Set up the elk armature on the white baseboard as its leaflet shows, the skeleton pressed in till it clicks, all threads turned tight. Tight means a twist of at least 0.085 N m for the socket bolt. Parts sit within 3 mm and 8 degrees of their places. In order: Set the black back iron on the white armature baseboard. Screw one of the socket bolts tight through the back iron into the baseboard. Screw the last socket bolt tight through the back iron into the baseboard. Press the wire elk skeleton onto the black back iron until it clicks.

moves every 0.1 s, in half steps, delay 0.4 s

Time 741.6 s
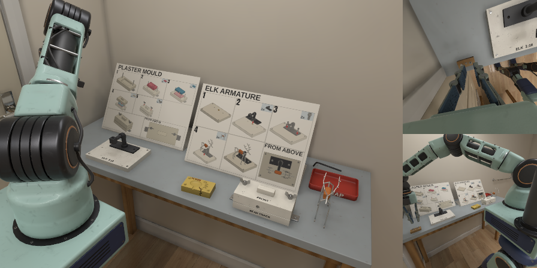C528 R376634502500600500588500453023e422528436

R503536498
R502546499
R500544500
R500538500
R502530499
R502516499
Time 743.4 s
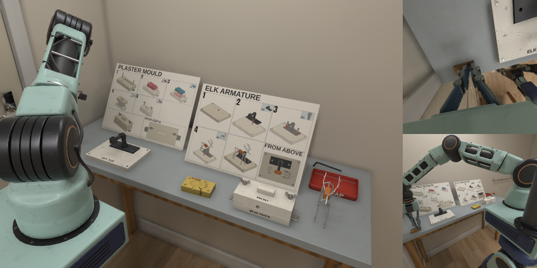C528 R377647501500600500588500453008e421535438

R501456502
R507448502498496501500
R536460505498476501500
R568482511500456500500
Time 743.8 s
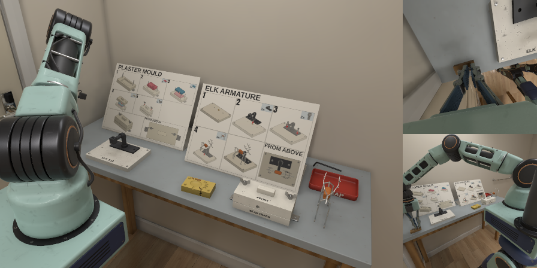C528 R377645501500600500588500453007e421534438

R588494514498444501500
R592496516498436501500
R594502515498436501500
R592506516500436500500
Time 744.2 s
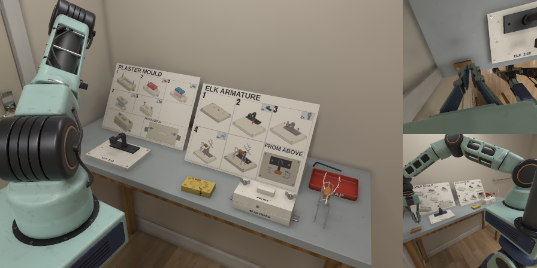C528 R382637502500600500593500464007e424529437

R584510515500442500500
R572514513500450500500
R548514507500466500500e551524502
R526506505500480500500e551534504
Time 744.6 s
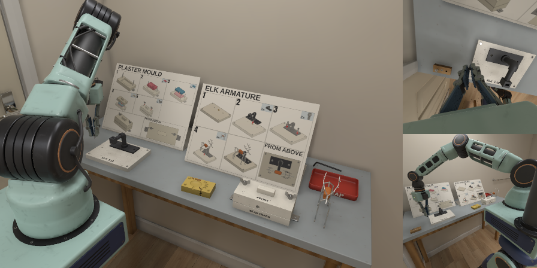C528 R402636505500600499600500510007e439528437

R515502504e534524502
R507500502500496500500e516512501
hold
hold
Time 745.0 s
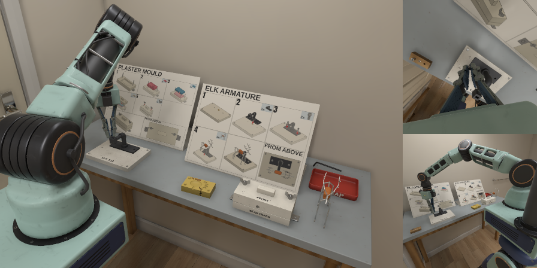C528 R415639507500600499591500541007e451532437

hold
hold
hold
R502504499
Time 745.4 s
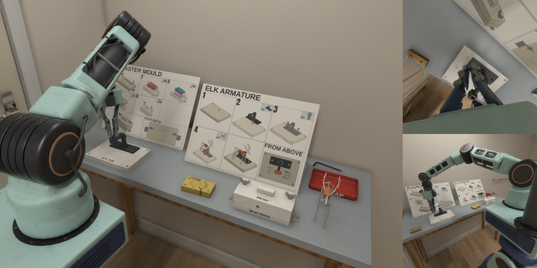C528 R417639508500600499590500544007e456535437

R504508499
R504510499
R506510501503500500500
R504510499
R504510499
R503510500
R500512500
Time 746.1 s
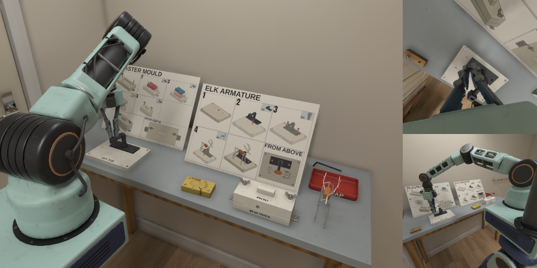C528 R417640508500600499590500544007e456536437

R500512500
R500512500
R500510500
R500510500
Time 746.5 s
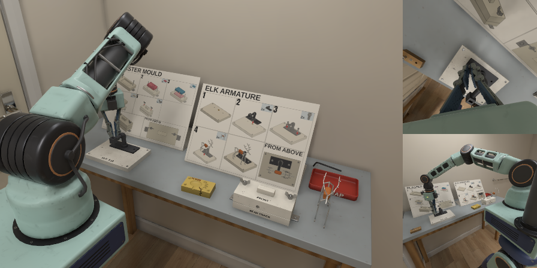C528 R418642508500600500590500544007e457536437

R500500500
hold
hold
hold
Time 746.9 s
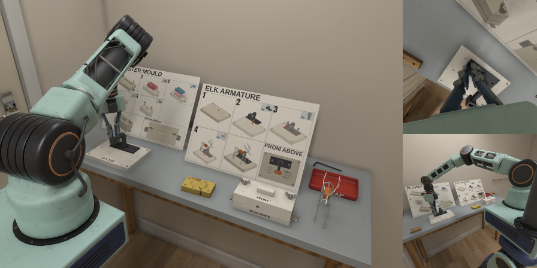C528 R418645507500600500590500544007e457537438

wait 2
R500500500500516500500
R500500500500536500500
R500500500499560498500
R500500500499580498500
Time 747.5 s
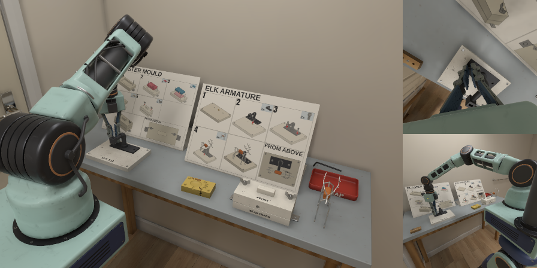C528 R418645507500600500590500544007e457537438

R500500500499598498500
R500500500500608497500
R500500500500610497500
R500500500500610497500
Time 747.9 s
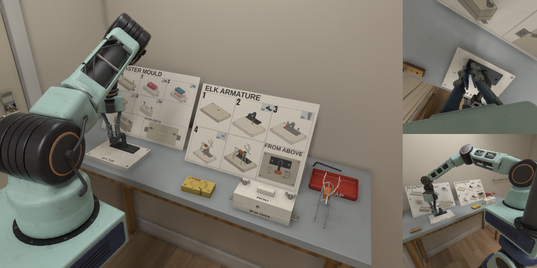C528 R418645507500600500598500520007e455536438

R500500500500610497500
R500500500500610497500
R500500500502610499500
R501500502502610499500
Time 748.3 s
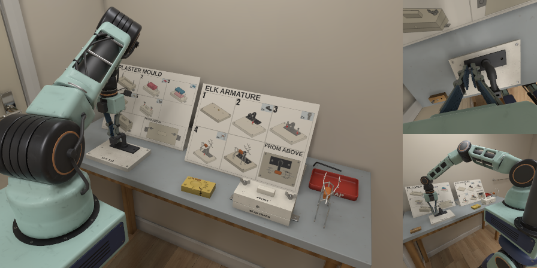C528 R418645507500600500583500445007e450533437

R501500502500612497500
R501500502499610498500
R501500502502610499500
R501500502502610499500
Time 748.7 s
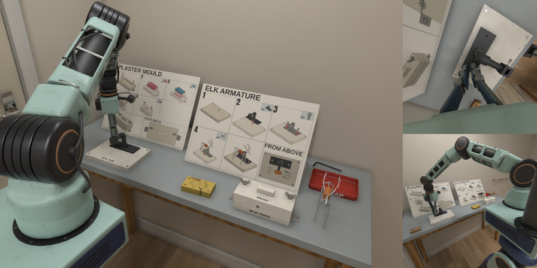C528 R418645507500600500516500401007e444529437

R501500502500612497500
R501500502500610497500
R501500502502610499500
R502500503502612499500
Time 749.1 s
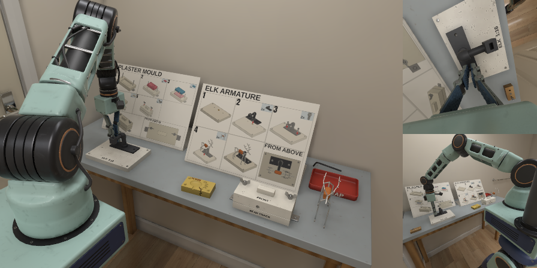C528 R418645507500600500437500422007e438527437

R502500503500612497500
R502500503500612497500
R502500503502610499500
R502500503502610499500
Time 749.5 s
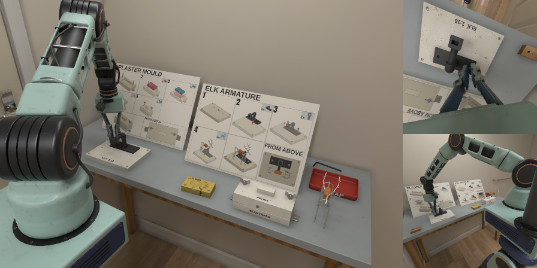C528 R418645507500600500400500495007e431526436

R502500503500610497500
R502500503502610496500
R502500503502610496500
R504500502500612497500
